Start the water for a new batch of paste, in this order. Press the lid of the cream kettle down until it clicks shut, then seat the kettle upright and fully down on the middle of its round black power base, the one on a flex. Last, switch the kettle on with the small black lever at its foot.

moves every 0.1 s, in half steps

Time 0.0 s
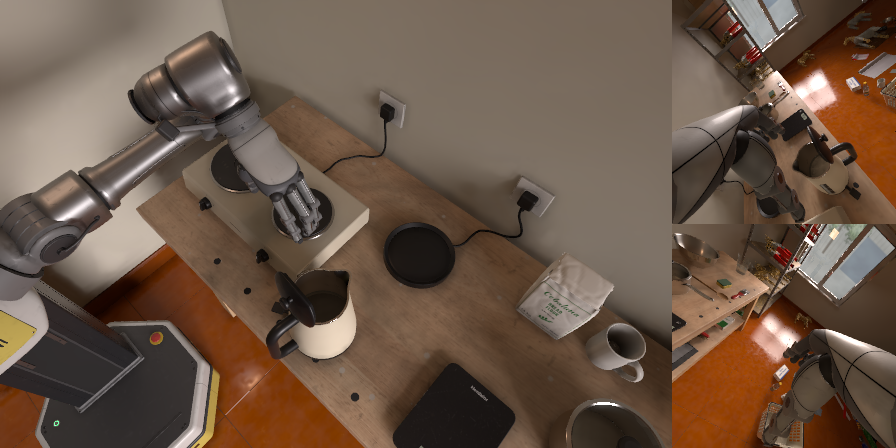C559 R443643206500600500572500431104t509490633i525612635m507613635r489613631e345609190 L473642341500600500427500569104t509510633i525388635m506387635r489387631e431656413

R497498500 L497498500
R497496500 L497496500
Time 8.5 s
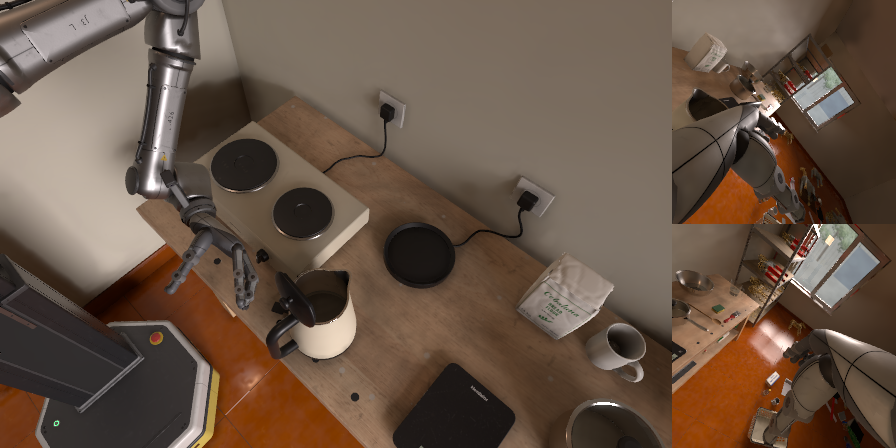C559 R443576206500600500572500431104t509490633i525612635m507613635r489613631e345541190 L444665316482507402402491517104t509510633i525388635m506387635r489387631e432588413

L562512534
L563506540
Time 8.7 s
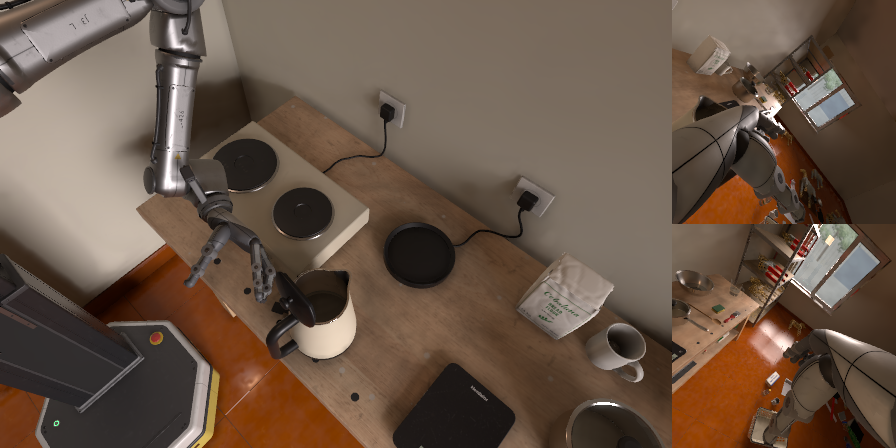C559 R444576206500600500572500431104t509490633i525612635m507613635r489613631e345541190 L452667320482507402402491517104t509510633i525388635m506387635r489387631e432587412

L560502540
L560504540
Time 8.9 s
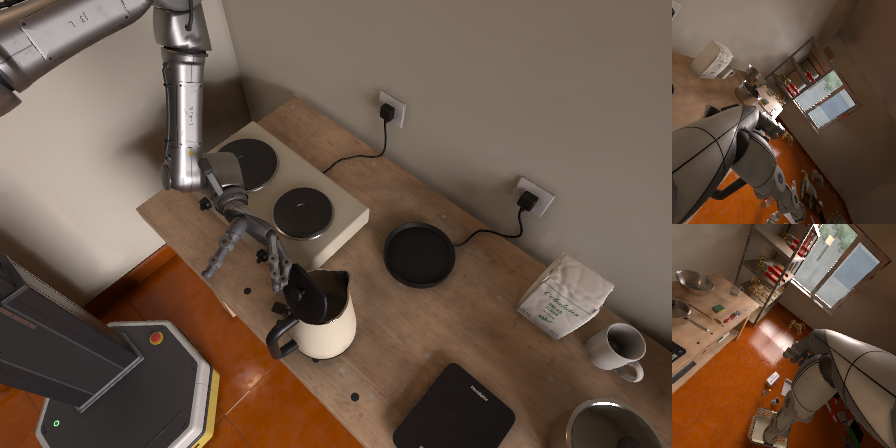C559 R443576206500600500572500431104t509490633i525612635m507613635r489613631e345541190 L458667324482507402402491517104t509510633i525388635m506387635r489387631e432586412

L560508538
L559520532
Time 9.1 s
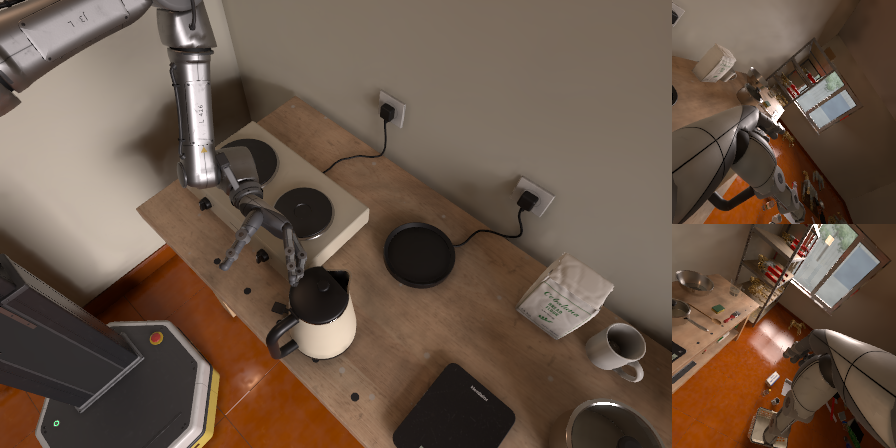C559 R443576206500600500572500431104t509490633i525612635m507613635r489613631e345541190 L465669328482507402402491517104t509510633i525388635m506387635r489387631e432586412

L556530527
L546532519
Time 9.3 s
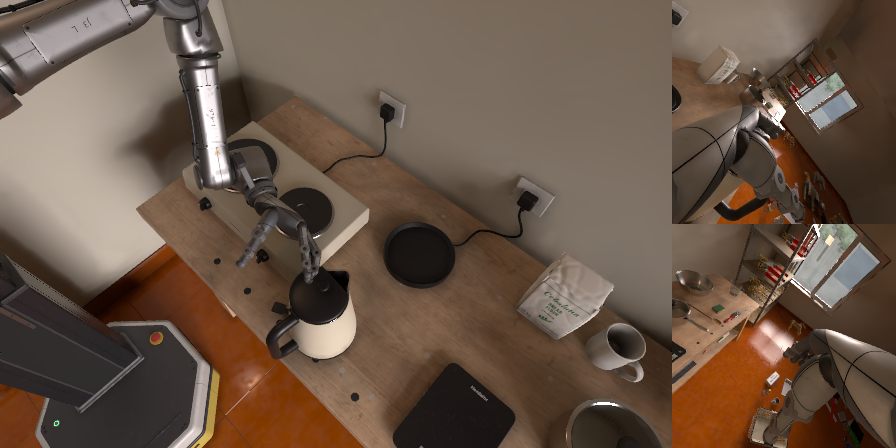C559 R443576206500600500572500431104t509490633i525612635m507613635r489613631e345541190 L471672331482507402402491517104t509510633i525388635m506387635r489387631e432589412

L532528511
L515516504
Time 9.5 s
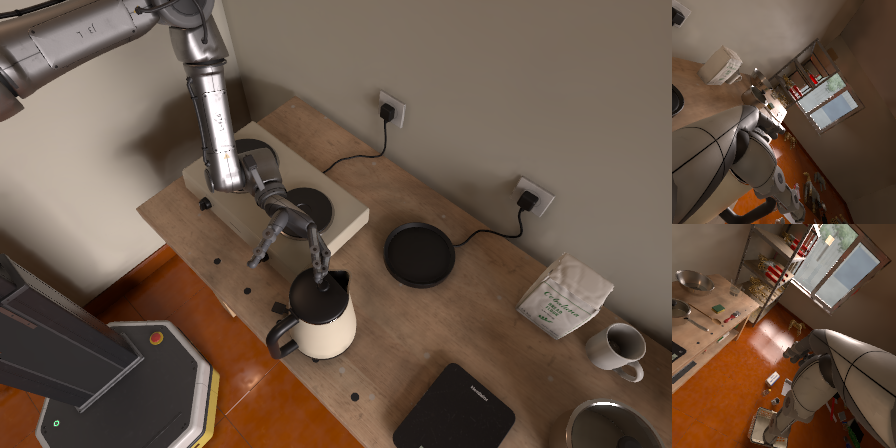C559 R444576206500600500572500431104t509490633i525612635m507613635r489613631e345541190 L474675332482507402402491517104t509510633i525388635m506387635r489387631e432593412

hold
hold
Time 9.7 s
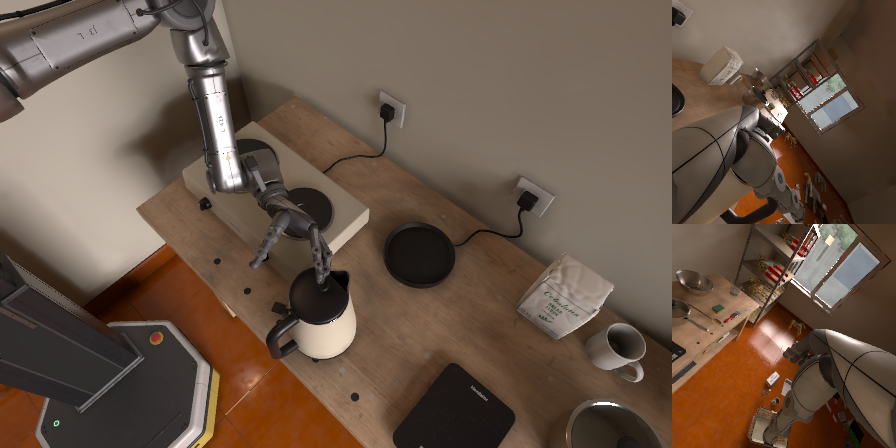C559 R443576206500600500572500431104t509490633i525612635m507613635r489613631e345541190 L475676332482507402402491517104t509510633i525388635m506387635r489387631e432594412

L494498501
hold
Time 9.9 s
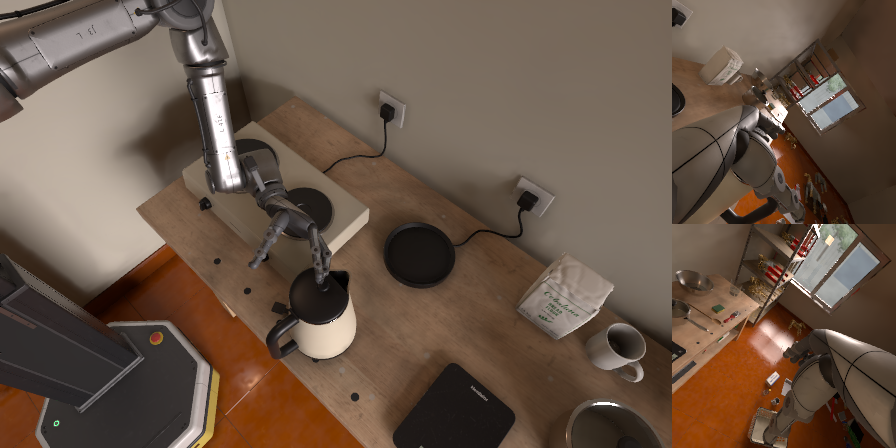C559 R443576206500600500572500431104t509490633i525612635m507613635r489613631e345541190 L474676332483507402402491517104t509510633i525388635m506387635r489387631e432594412

hold
hold
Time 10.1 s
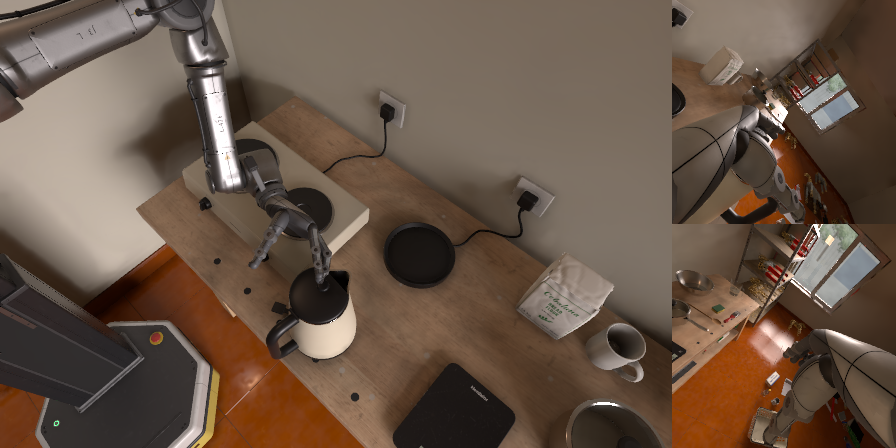C559 R443576206500600500572500431104t509490633i525612635m507613635r489613631e345541190 L474676332483507402402491517104t509510633i525388635m506387635r489387631e432594412

L497498500
L497498500
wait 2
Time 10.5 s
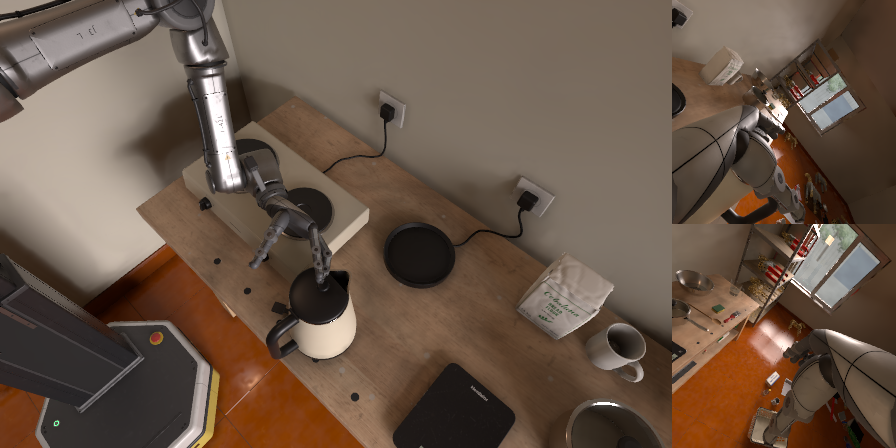C559 R443576206500600500572500431104t509490633i525612635m507613635r489613631e345541190 L474676332483507402402491517104t509510633i525388635m506387635r489387631e432594412

hold
L497500500
L497504500
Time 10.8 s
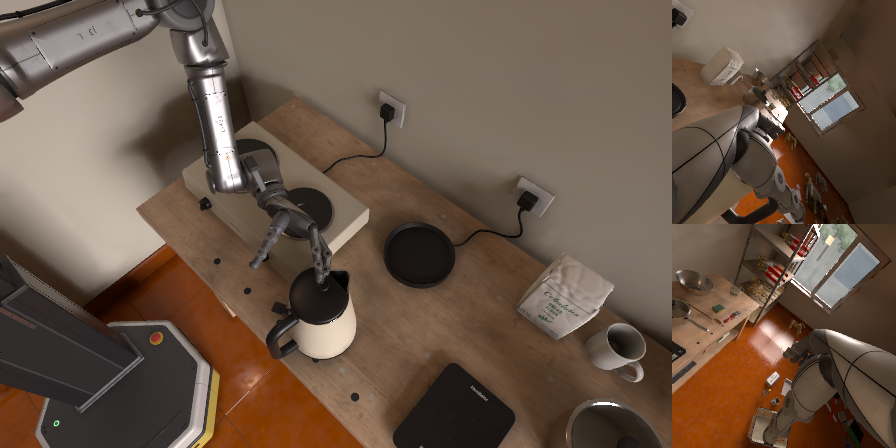C559 R443576206500600500572500431104t509490633i525612635m507613635r489613631e345541190 L475676332483507402402491517104t509510633i525388635m506387635r489387631e432594412

L497508500
L497508500
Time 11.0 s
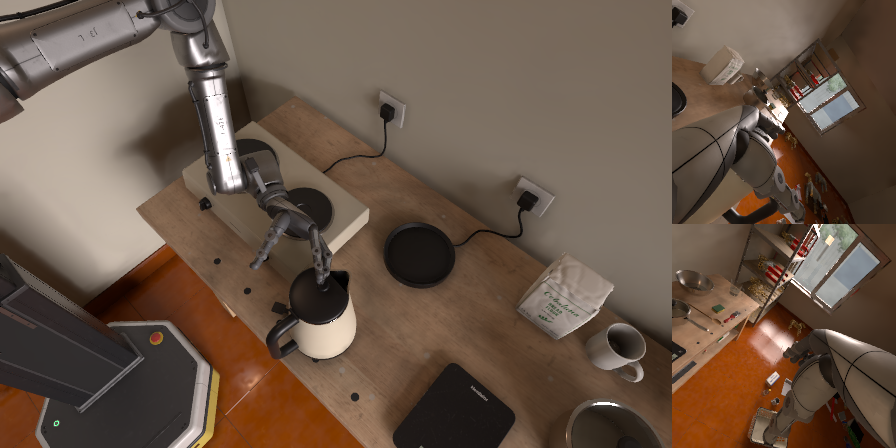C559 R443576206500600500572500431104t509490633i525612635m507613635r489613631e345541190 L475677332483507402402491517104t509510633i525388635m506387635r489387631e432595412

L497508500
L497508500e504512495
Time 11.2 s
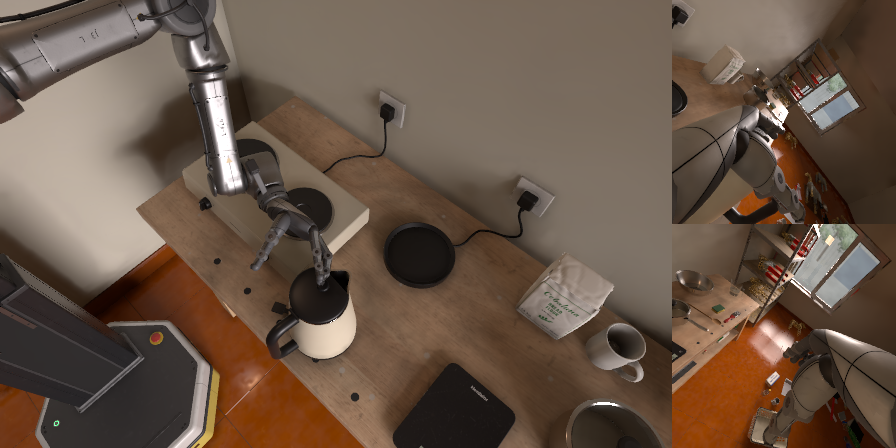C559 R443576206500600500572500431104t509490633i525612635m507613635r489613631e345541190 L475679332483507402402491517104t509510633i525388635m506387635r489387631e432597412

L497508500e504512495
L498508499e503512497
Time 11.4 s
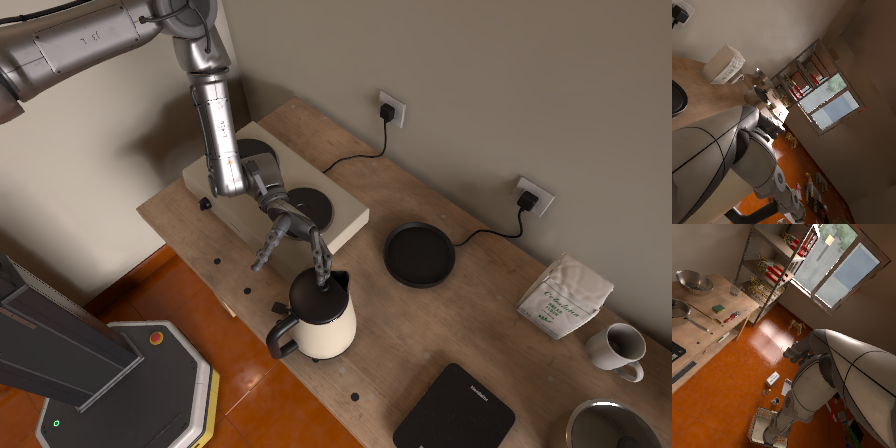C559 R443576206500600500572500431104t509490633i525612635m507613635r489613631e345541190 L475679332483507402402491517104t509510633i525388635m506387635r490387631e433597412

L497510500e503514497
L496510499r498499500
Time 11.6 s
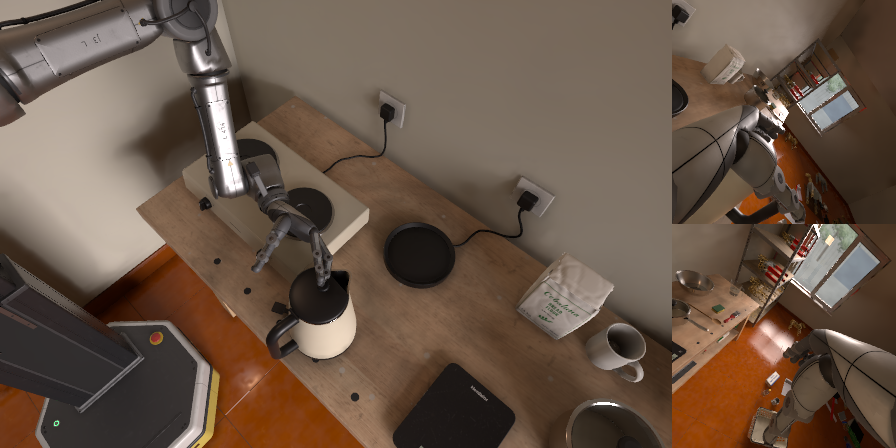C559 R443576206500600500572500431104t509490633i525612635m507613635r489613631e345542190 L475680332483507402402491517104t509510633i525388635m507387635r492388631e433599411

L496510499
L497512500
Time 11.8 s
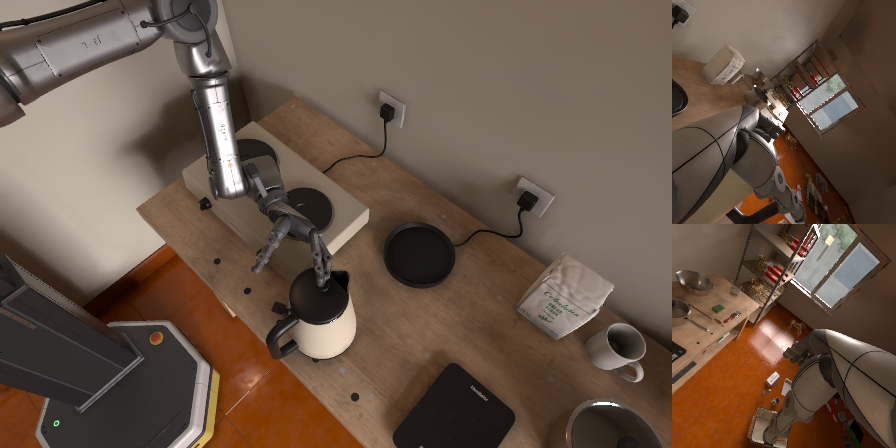C559 R443576206500600500572500431104t509490633i525612635m507613635r489613631e345542190 L475681332483507402402492516104t509510633i525388635m507387635r494388631e433599411

L497514500
L497516500r492498500
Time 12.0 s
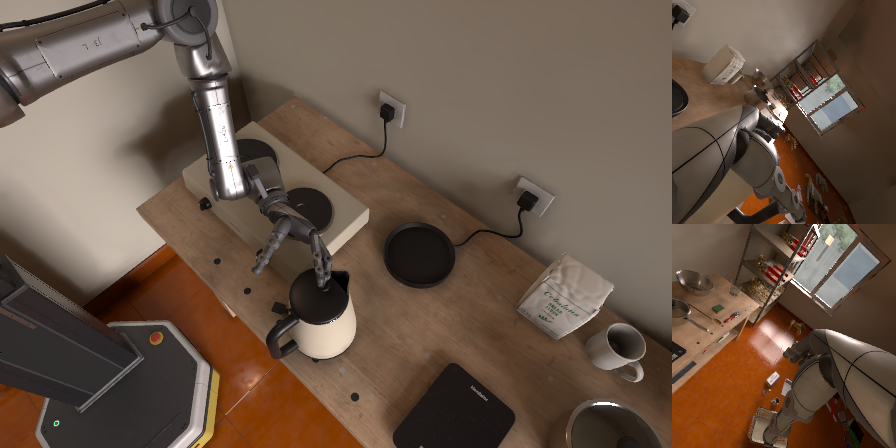C559 R443576206500600500572500431104t509490633i525612635m507613635r489613631e345542190 L475682332483507402402493516104t509510633i525388635m507387635r494388631e433601411

L497516500
L497498500502500501500r490498500
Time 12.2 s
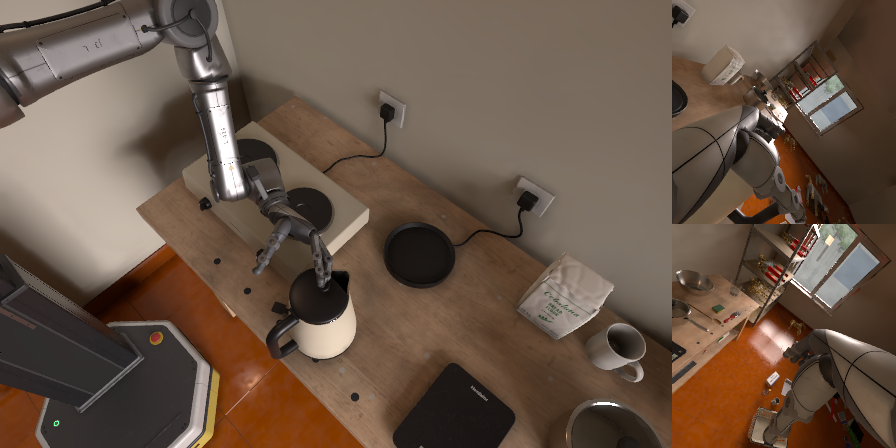C559 R443576206500600500572500431104t509490633i525612635m507613635r489613631e345542190 L475682332483507402402494516104t509510633i525388635m508387635r495388631e433602411

L497496500502500504500r488498500
Lr489498500
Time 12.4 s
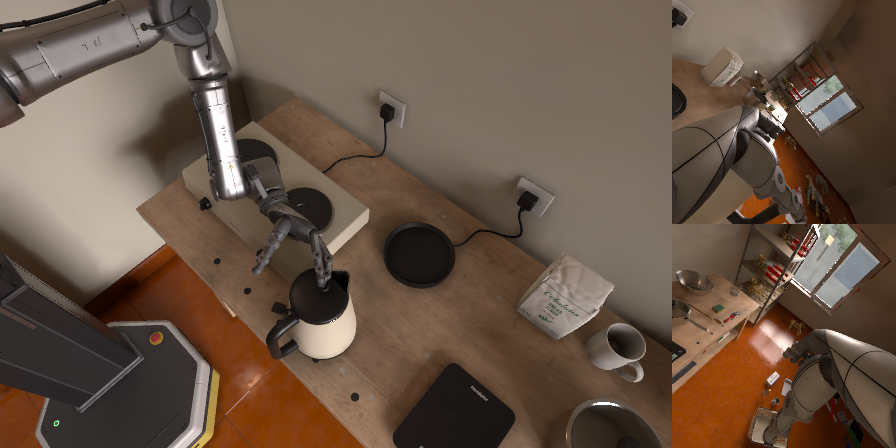C559 R443576206500600500572500431104t509490633i525612635m507613635r489613631e345542190 L475681332483507402402494516104t509510633i525388635m507387635r492388631e433601411

hold
Lr490497500
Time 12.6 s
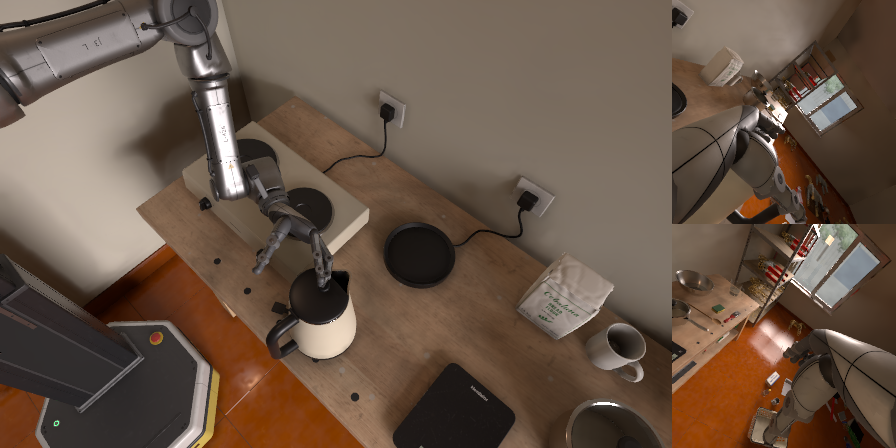C559 R443576206500600500572500431104t509490633i525612635m507613635r489613631e345542190 L475681332483507402402494516104t509510633i525388635m507387635r491388631e433601411

hold
L493500499502500507500t501496501i500502501m500502500r494501500
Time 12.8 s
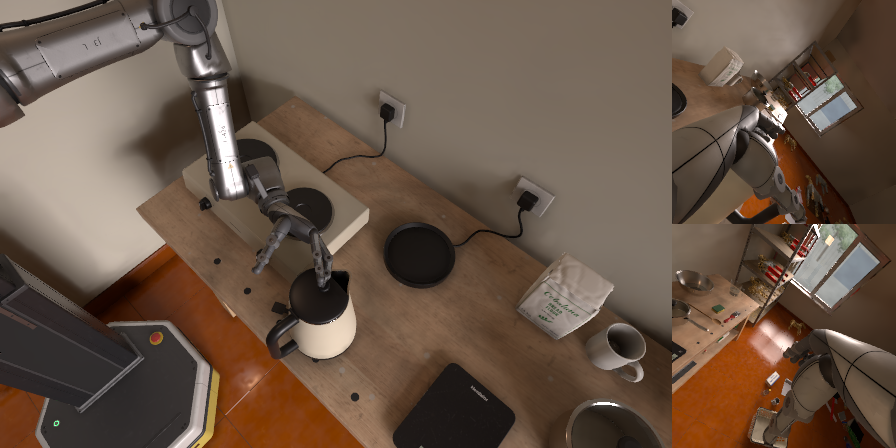C559 R443576206500600500572500431104t509490633i525612635m507613635r489613631e345542190 L475681332483507402402494516104t509510633i525388635m507387635r491387632e433601411

L484486497502498510500t501493501i500505501m500506500r497505500
L471474495504492511500t502490500i500508500m500509500r498509500
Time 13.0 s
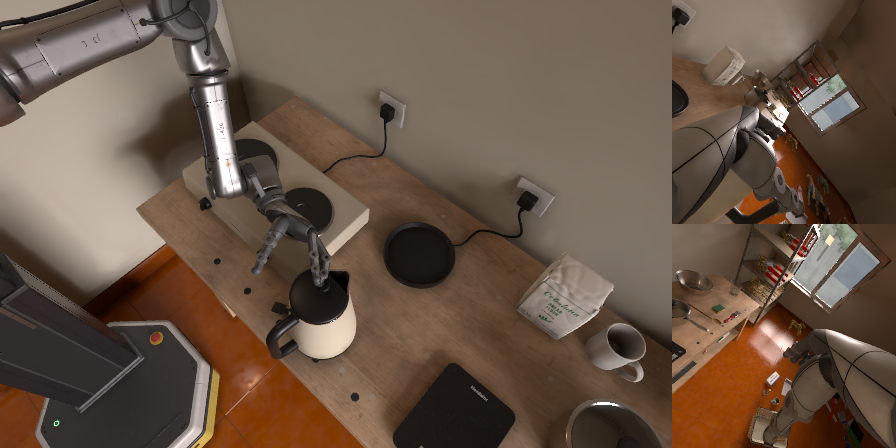C559 R444576206500600500572500431104t509490633i525612635m507613635r489613631e345542190 L473680332484508402402491515096t510504634i525393637m507391635r488390631e433598412

L449480490505482509500t502490500i500508499m500510500r500512500
L429498486506474505500t502490500m500510500r501511500
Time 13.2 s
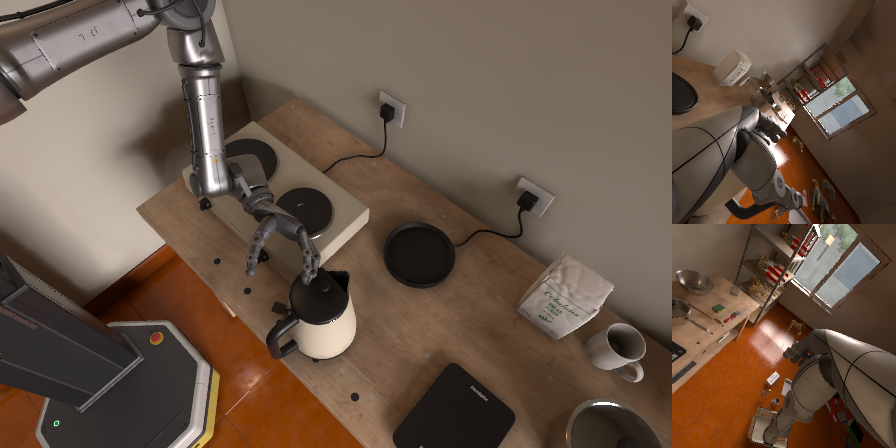C559 R444576206499600500572500431104t509490633i525612635m507613635r489613631e345542190 L470678331490509401401489509086t510499634i525398636m507396635r488396631e432594412

L423518484509468502500t502490500i500506499m500511500r500511500
L427530482507466501500t502490500i500508500m500511500r500511500
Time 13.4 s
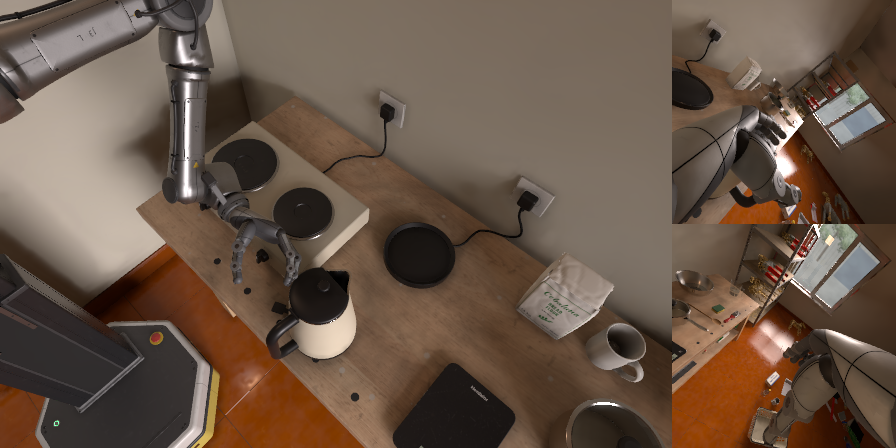C559 R443576206500600500572500431104t509490633i525612635m507613635r489613631e345542190 L461681329505513401401488494072t512491634i525402635m506405635r489405631e431595413

L440540482507468501500t501496500i500510500m500505500r500505500
L449548480507468498500t501497500i500506500m500505500r500504500
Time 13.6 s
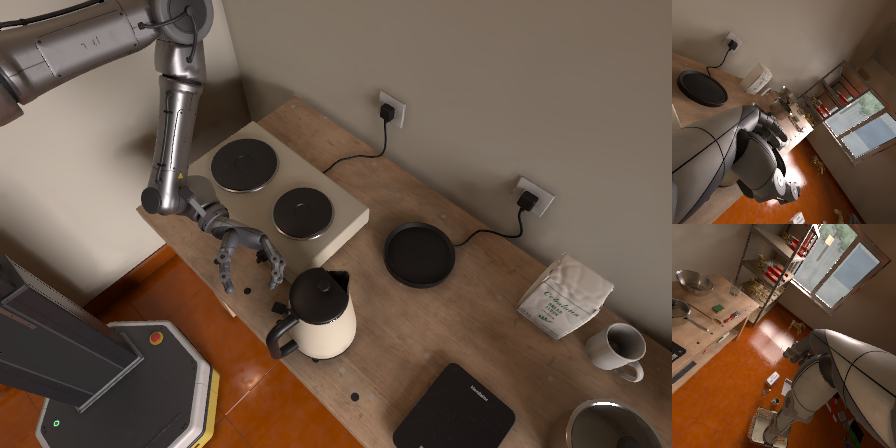C559 R443576206500600500572500431104t509490633i525612635m507613635r489613631e345542190 L456686327517516403402488482063t512488634i525409635m506409635r489409631e430601414

L462554477507468498500t500501500i500501500m500501500
L472558475507466498500t500491499i500504500m500503499r500502500
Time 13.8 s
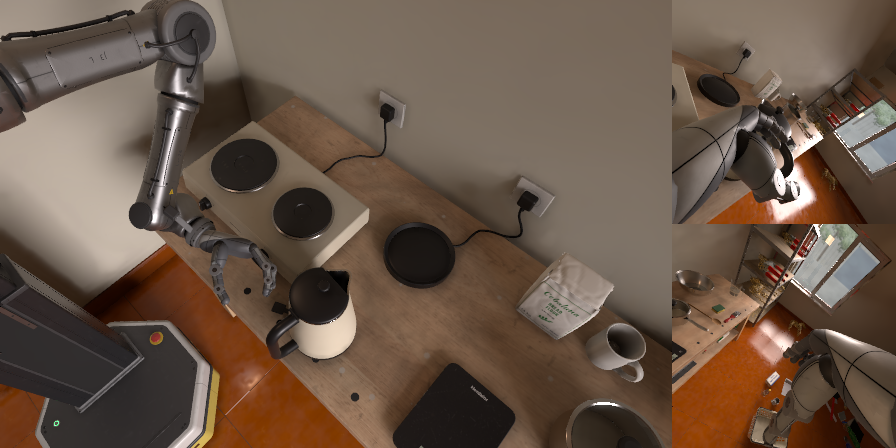C559 R444576206500600500572500431104t509490633i525612635m507613635r489613631e345542190 L453690325526517405405489472062t512488634i525409635m506410635r489410631e428612414

L480560474508466499500t500499500i500502500m500501500e483604476
L487564472510466498500t500494500i500505500m500503500e484606466
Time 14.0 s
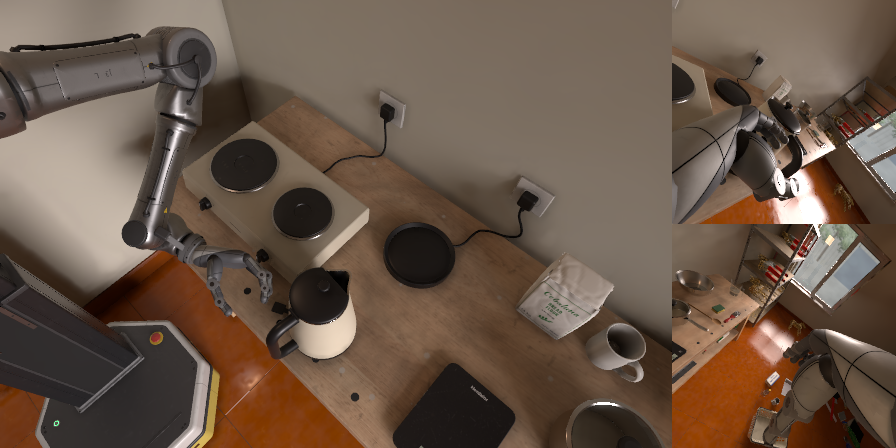C559 R443576206500600500572500431104t509490633i525612635m507613635r489613631e345542190 L451699322540520411410491457056t513484634i525412635m506411635r489411631e426623412

L496564466510468498500t499503500i501500500m500500501
L507560462507470498500i500499500
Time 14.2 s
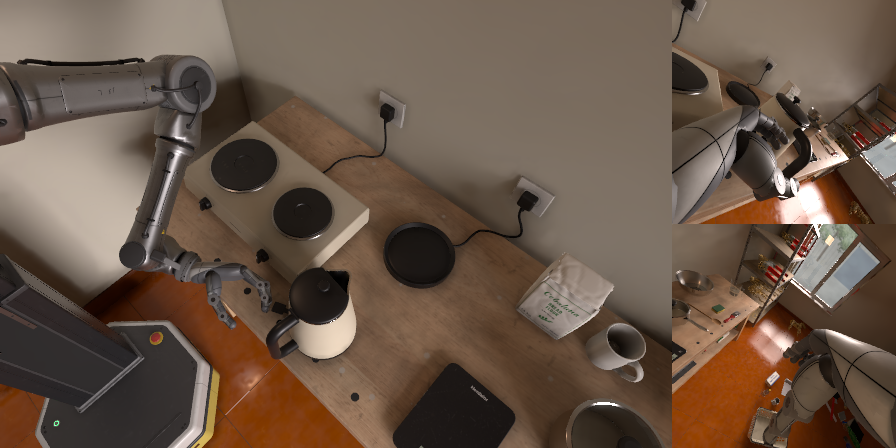C559 R443576206500600500572500431104t509490633i525612635m507613635r489613631e345542190 L452706319551522417415494447056t513484634i525413635m506412635r489411631e423634407

L515546466506476499500i500499500m500499500
L517530473506482499500
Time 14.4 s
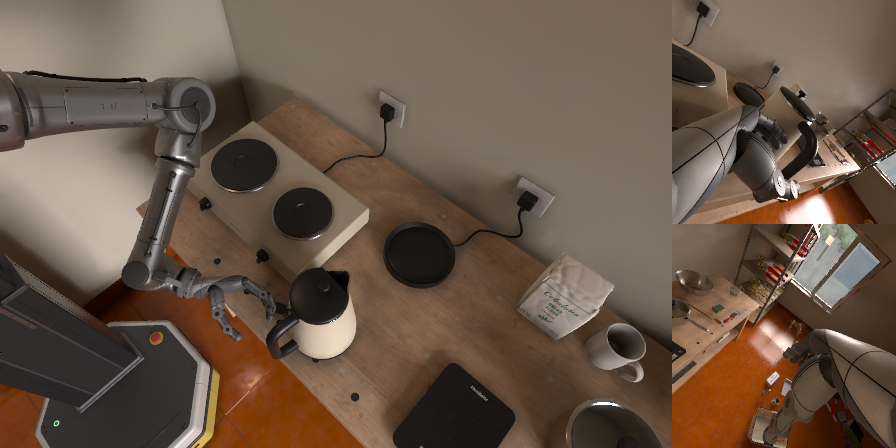C559 R443576206500600500572500431104t509490633i525612635m507613635r489613631e345542190 L455710315557524421420495440058t513486634i525412635m506412635r489411631e421643403

L510514485
hold
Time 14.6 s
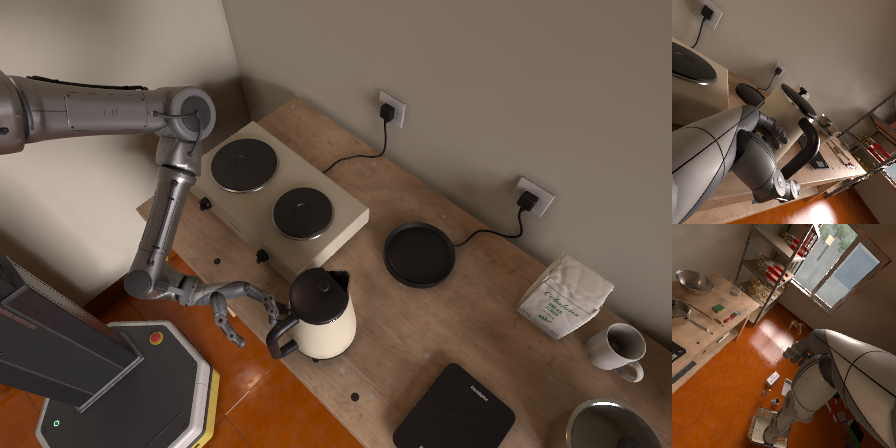C559 R444576206500600500572500431104t509490633i525612635m507613635r489613631e345542190 L456712314559524423422496438058t513486634i525412635m506412635r489411631e421646400

hold
hold
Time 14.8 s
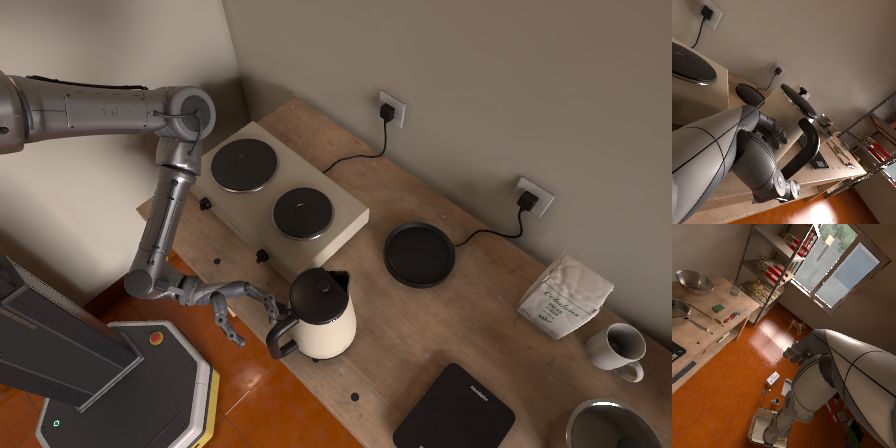C559 R443576206500600500572500431104t509490633i525612635m507613635r489613631e345542190 L456712314559524423422496438058t513487634i525412635m506412635r489411631e421646400

hold
hold
L498496499
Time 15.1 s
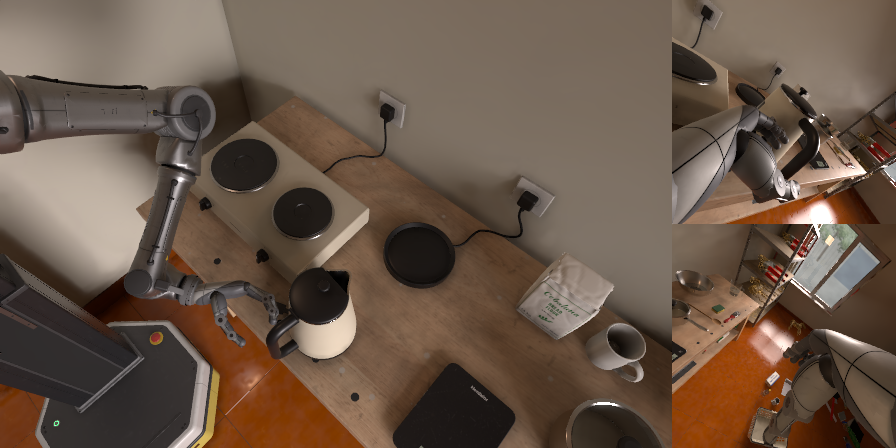C559 R443576206500600500572500431104t509490633i525612635m507613635r489613631e345542190 L456712315559525423421496438058t513487634i525412635m506412635r489411631e421646400

hold
hold
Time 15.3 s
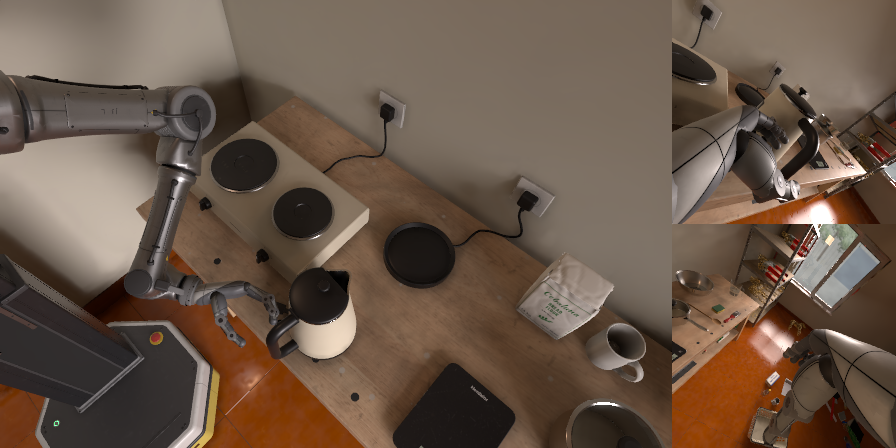C559 R443576206500600500572500431104t509490633i525612635m507613635r489613631e345542190 L456712314559525423421496438058t513487634i525412635m506412635r489411631e421646400

L500498497
L510502485500496497500
